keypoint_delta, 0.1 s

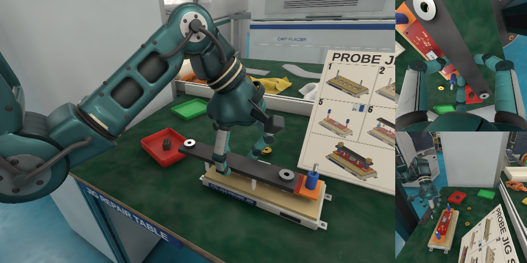R 52 279 337, 0 100 0, -100 0 5, 48, tips 0 -31 151, 32 18 153, -26 15 152. Base. Camera 408, -4 53 84, 100 8 0

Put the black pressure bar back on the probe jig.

R537496521485500502515500500t500504499i487492496m507495497 B500500500
